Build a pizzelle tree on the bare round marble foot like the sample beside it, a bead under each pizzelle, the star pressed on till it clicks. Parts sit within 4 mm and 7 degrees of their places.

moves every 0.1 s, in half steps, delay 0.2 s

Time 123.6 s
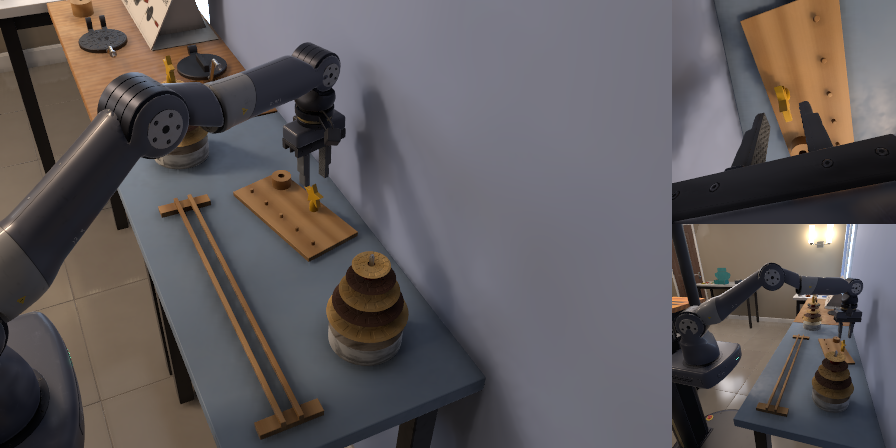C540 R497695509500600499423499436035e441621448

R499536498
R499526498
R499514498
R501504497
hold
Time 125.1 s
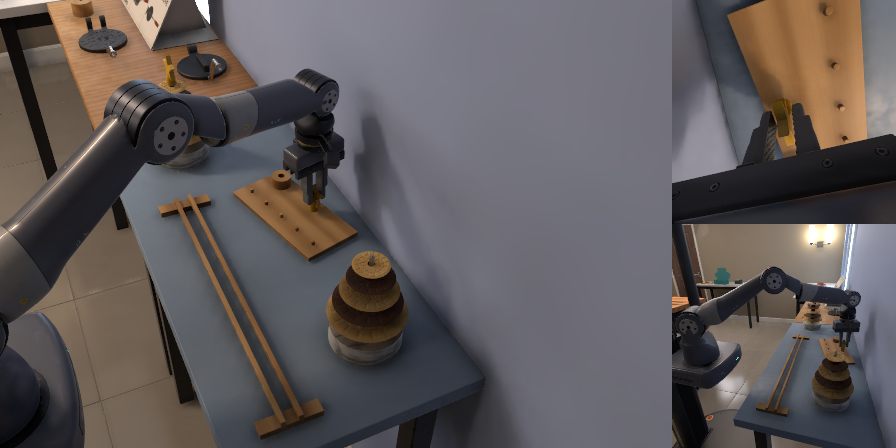C540 R497706509500600500423500436011e442624449

hold
R498494496
R498480496
R498462492
R498438474500504500500
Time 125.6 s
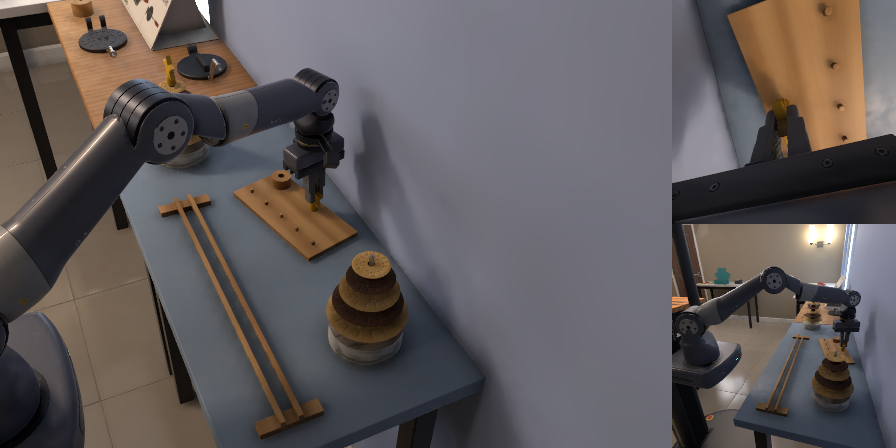C540 R497704509500600500423500436009e442623449

R496422450500508500500
R494426424500512500500
R496442405499514503500
R501450398499516503500
R507450397500518500500
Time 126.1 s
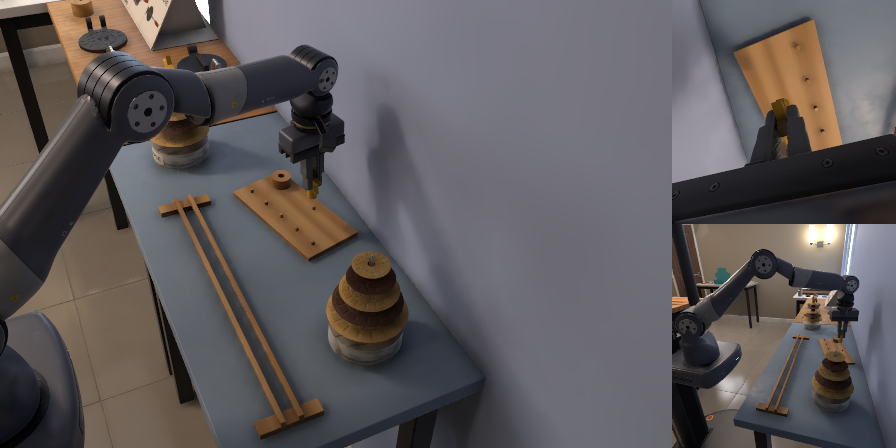C540 R497687494500600500418500443009e438605437

R514446398500518500500
R520446399498518501500
R528446402498518501500
R533446404500516500500
R539446407500516500500
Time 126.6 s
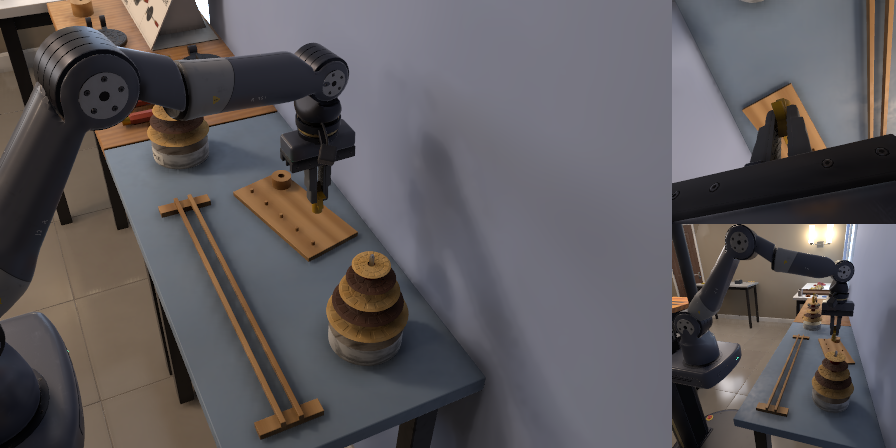C540 R501673468499600500410500457009e434592421

R545446413497516499500
R551448417497516499500
R552452423500516500500
R544470434500514500500
R529488444500510500500
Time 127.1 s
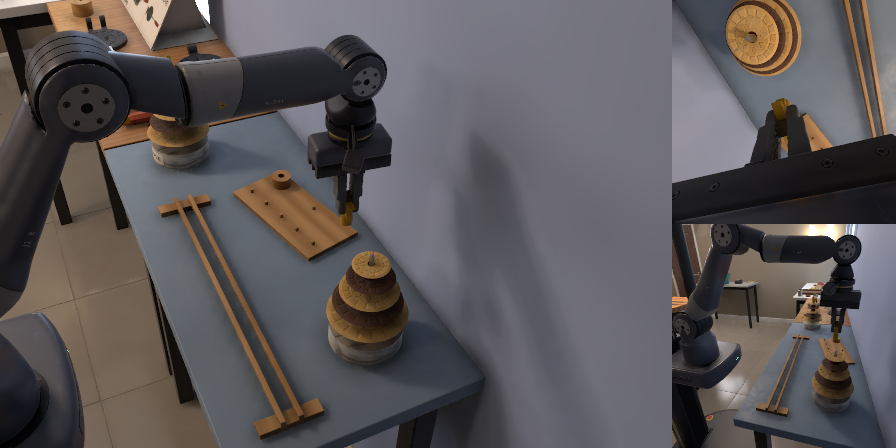C540 R514659445500600500404500471009e437590410

R519500454500508500500
R511502465499506498500
R504502482
R501500493
hold
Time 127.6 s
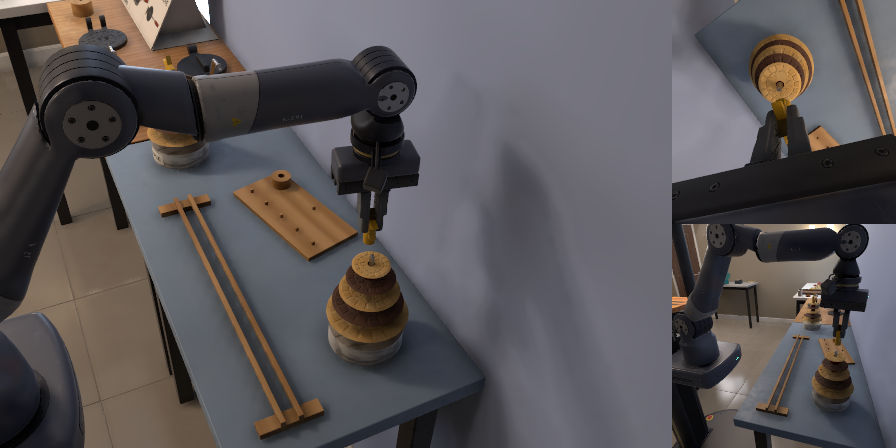C540 R520658434500600500402500478009e440591406

hold
R497498499
hold
R496498500
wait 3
R502500490
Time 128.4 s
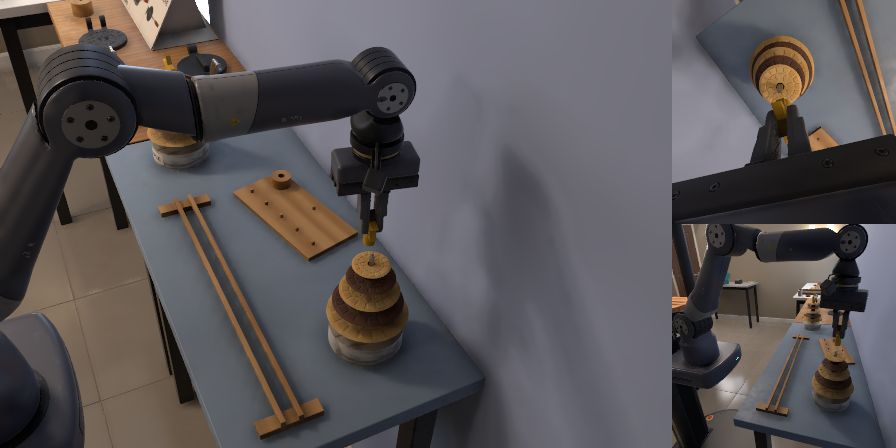C540 R520658434500600500402500478009e440591406

R503504480
R503508480
R502510487
R501514493
R500516496
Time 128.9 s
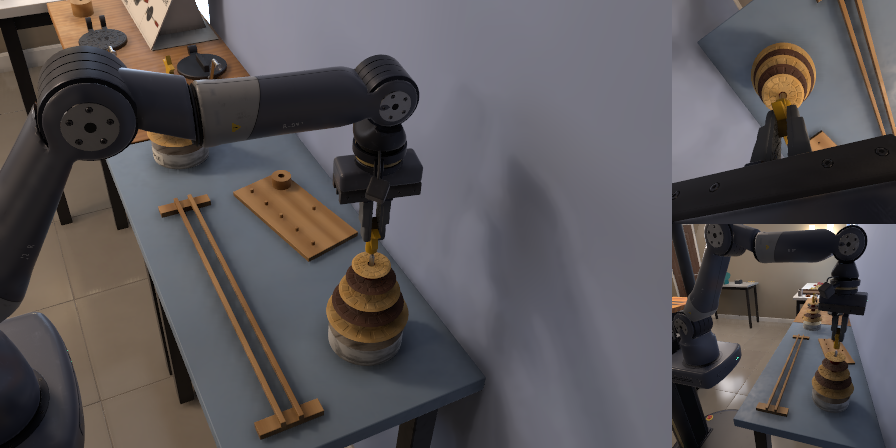C540 R521661431500600500403500478009e440591405

R499514498
R497514499
R497514499
R499512498
R499512498
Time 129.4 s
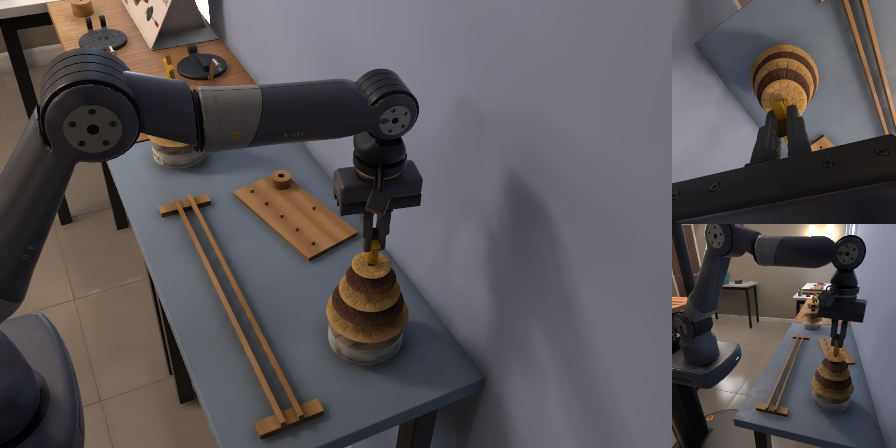C540 R520664431500600500403500478009e441591405

R500516500
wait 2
R499512498
R499508498
R499504498
R499500498500500500526
hold
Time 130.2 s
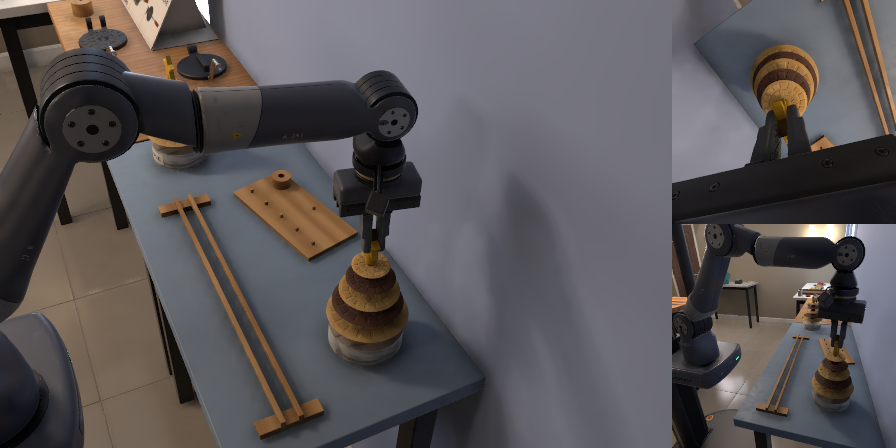C540 R521664431500600500403500478009e441591405

hold
hold
hold
hold
hold
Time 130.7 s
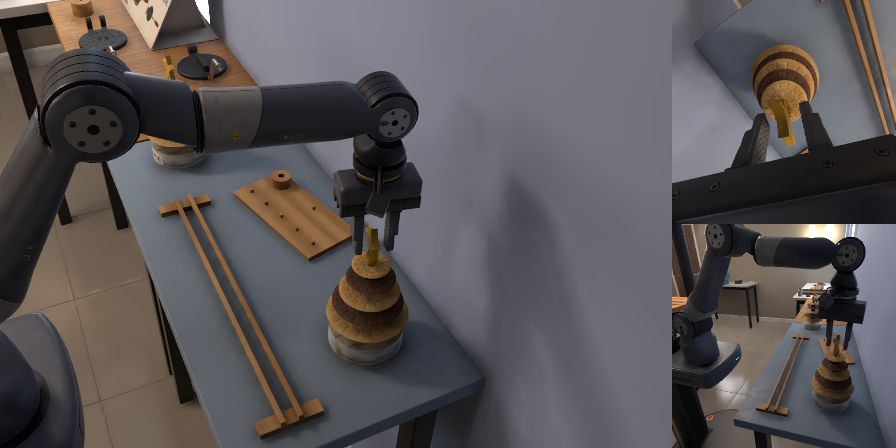C540 R521665431500600500403500478035e441591405

hold
R497494499
R497480499
R496462497
R482442491
R463430481
R436440468
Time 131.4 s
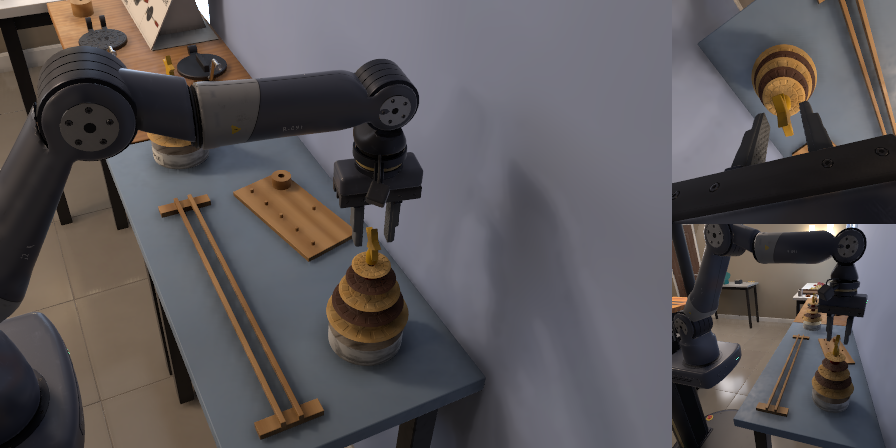C540 R519657430500600500403500478035e438589404

R421462460
R431478466
R455488478
R479494491
hold
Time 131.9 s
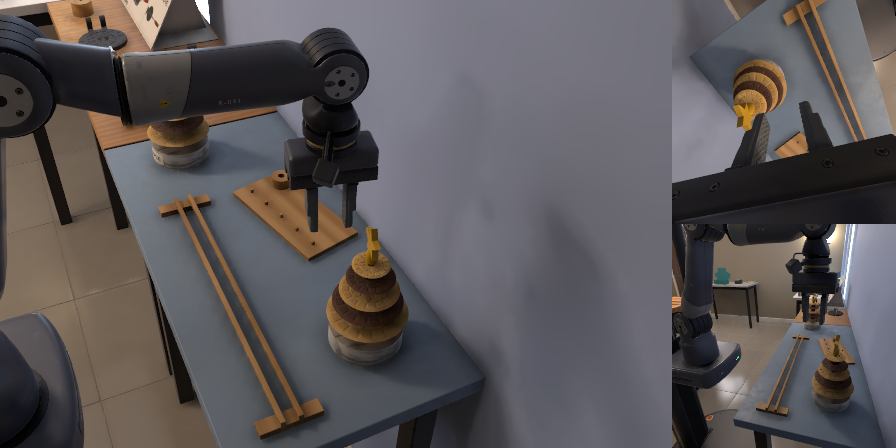C540 R503647422500600500402500478035e422579398

hold
hold
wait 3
R501500497
hold
hold
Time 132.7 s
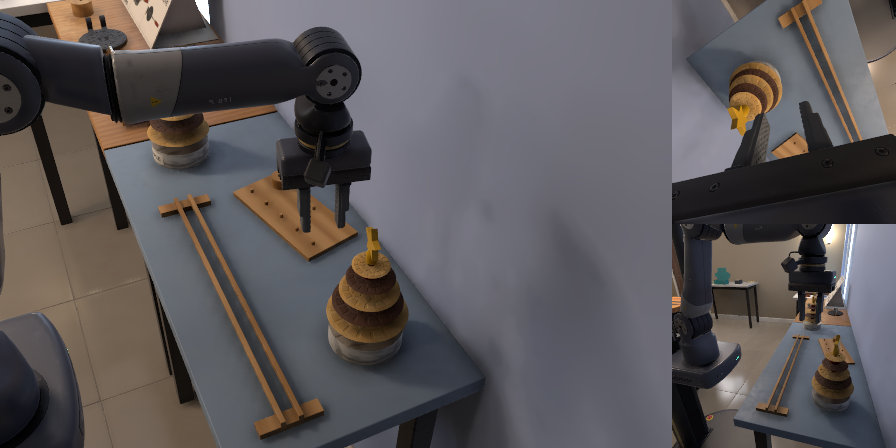C540 R503647422500600500403500478035e422579398

hold
hold
hold
hold
hold
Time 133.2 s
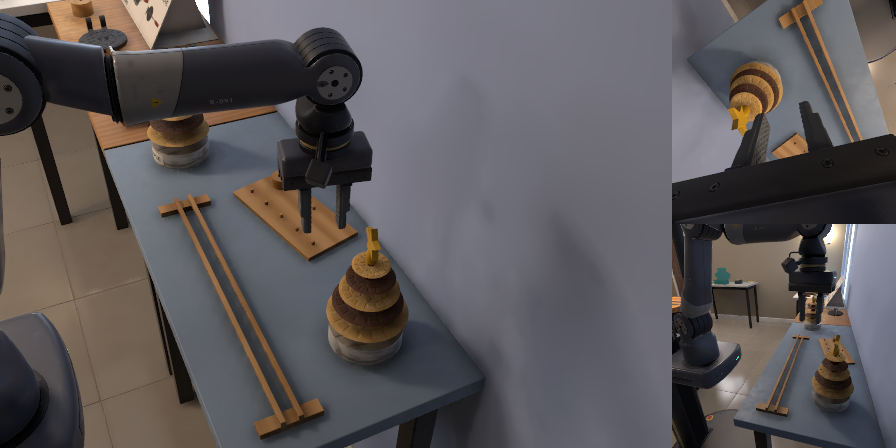C540 R503647422500600500403500478035e422579398

hold
hold
hold
hold
hold
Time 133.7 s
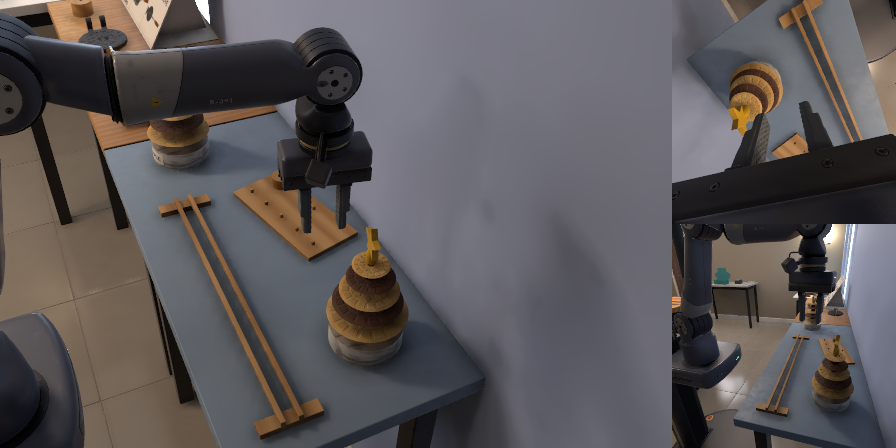C540 R503647422500600500403500478035e422579398

done
